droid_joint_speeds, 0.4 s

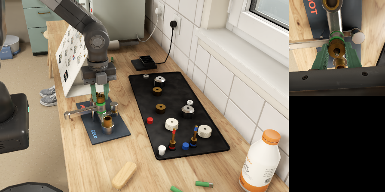R joints 5 28 106 0 46 -98, 435 -101 105, 0 0 -100, 100 5 0, 31. Torso joints 542. Base. Camera 299 -918 670, 29 78 -56, 95 -32 4

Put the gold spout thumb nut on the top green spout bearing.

[0.00, -0.01, 0.00, -0.01, 0.00, 2.07, 0.99, 0.000, 0.000, 0.000, 0.000]
